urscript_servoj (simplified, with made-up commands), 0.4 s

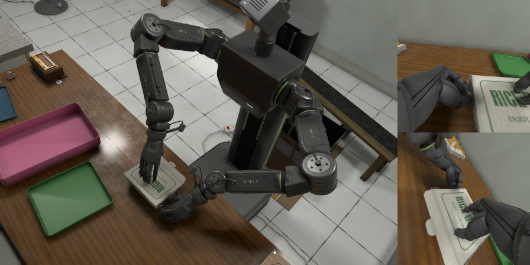R joints 117 19 -125 98 85 -36 50, 550 9 69, -2 -1 -100, 82 58 -2, 53, tips 13 24 105, 18 83 106, 3 97 104, -11 96 101, -25 91 84. L joints 100 48 -120 105 29 -31 138, 610 128 32, 25 -66 -71, -93 -36 0, 13, tips 13 -26 104, 18 -51 105, 3 -52 105, -11 -52 102, -23 -54 92. Torso joints 603. Base. Camera 927 499 994, -49 -42 -76, -72 69 9
right: servoj([2.0508, 0.3289, -2.1756, 1.7078, 1.4869, -0.6229, 0.8692])
right: rq_move(86)
right: set_thumb([0.013, 0.024, 0.105])
right: set_index([0.018, 0.083, 0.106])
right: set_middle([0.003, 0.097, 0.104])
right: set_ring([-0.011, 0.096, 0.101])
right: set_little([-0.025, 0.091, 0.084])
left: servoj([1.7376, 0.8359, -2.0898, 1.8380, 0.4976, -0.5460, 2.4052])
left: rq_move(215)
left: set_thumb([0.013, -0.026, 0.104])
left: set_index([0.018, -0.051, 0.105])
left: set_middle([0.003, -0.052, 0.105])
left: set_ring([-0.011, -0.052, 0.102])
left: set_little([-0.023, -0.054, 0.092])
set_torso([0.603])
set_base([0.000, 0.000, 0.0000])

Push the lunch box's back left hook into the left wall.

right: servoj([2.0478, 0.3281, -2.1768, 1.7069, 1.4864, -0.6213, 0.8675])
right: rq_move(85)
right: set_index([0.020, 0.086, 0.105])
right: set_ring([-0.011, 0.095, 0.101])
right: set_little([-0.024, 0.091, 0.084])
left: servoj([1.7565, 0.8221, -2.1174, 1.8078, 0.5184, -0.4917, 2.3808])
left: rq_move(211)
left: set_thumb([0.013, -0.027, 0.104])
left: set_index([0.018, -0.053, 0.106])
left: set_middle([0.003, -0.051, 0.105])
set_base([0.000, 0.000, -0.0001])
